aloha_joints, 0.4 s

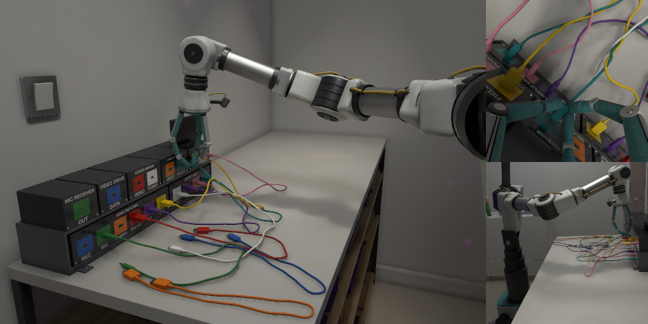R joints 92 44 -60 63 -111 105 92, 716 -343 124, 13 -4 -99, -20 98 -7, 8, tips 0 -13 199, 5 6 197, -7 7 198. Torso joints 247. Base. Camera 199 548 393, 37 -89 -25, -93 -38 -1
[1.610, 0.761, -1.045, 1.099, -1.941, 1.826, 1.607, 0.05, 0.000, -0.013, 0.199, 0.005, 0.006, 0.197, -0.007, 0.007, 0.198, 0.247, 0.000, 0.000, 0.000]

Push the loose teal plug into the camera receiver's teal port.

[1.616, 0.749, -1.048, 1.075, -1.948, 1.820, 1.595, 0.00, 0.000, -0.004, 0.196, 0.002, 0.000, 0.194, -0.003, 0.000, 0.195, 0.247, 0.000, 0.000, 0.000]
